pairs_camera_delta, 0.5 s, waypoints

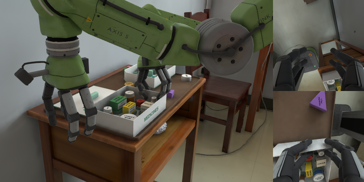R 62 12 926, 11 98 16, 86 -1 -51, 33, tips 18 -24 147, 18 24 146, -18 24 147, -18 -24 147. L -138 70 561, -2 93 37, -65 -29 70, 64, tips 18 40 147, 18 -40 147, -18 -40 146, -18 40 146. Base. Camera 405, 2 -93 -37

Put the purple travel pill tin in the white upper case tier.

R: position x=+0 y=-13 z=-5 grip=+1 thumb thumb_x=+0 thumb_y=+0 thumb_z=+0 index index_x=+0 index_y=+0 index_z=+0 middle middle_x=+0 middle_y=+0 middle_z=+0 ring ring_x=+0 ring_y=+0 ring_z=+0 | L: position x=+0 y=+0 z=+0 thumb thumb_x=+0 thumb_y=+0 thumb_z=+0 middle middle_x=+0 middle_y=+0 middle_z=+0 ring ring_x=+0 ring_y=+0 ring_z=+0 | base forward=+0 left=+0 turn_left=+0.0
